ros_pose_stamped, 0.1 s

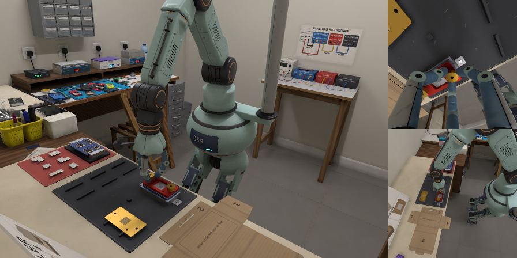R 450 72 48, 0 0 -100, -90 -43 0, 20, tips 0 -18 146, 16 8 145, -16 9 146. Base. Camera 929 559 514, -75 -52 -41, -59 80 6
pose: {position: {x: 0.4495, y: 0.0724, z: 0.0482}, orientation: {x: 0.844, y: -0.536, z: -0.002, w: 0.000}}
gripper: {position: 0.0198}
thumb: {thumb_x: 0.0000, thumb_y: -0.0182, thumb_z: 0.1460}
index: {index_x: 0.0158, index_y: 0.0079, index_z: 0.1452}
middle: {middle_x: -0.0156, middle_y: 0.0086, middle_z: 0.1460}
base: {forward: 0.0000, left: 0.0000, turn_left: 0.000}

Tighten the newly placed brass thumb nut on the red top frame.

pose: {position: {x: 0.4495, y: 0.0724, z: 0.0492}, orientation: {x: 0.828, y: -0.561, z: -0.002, w: 0.000}}
gripper: {position: 0.0049}
thumb: {thumb_x: 0.0000, thumb_y: -0.0122, thumb_z: 0.1431}
index: {index_x: 0.0098, index_y: 0.0069, index_z: 0.1432}
middle: {middle_x: -0.0096, middle_y: 0.0026, middle_z: 0.1420}
base: {forward: -0.0001, left: -0.0002, turn_left: 0.000}
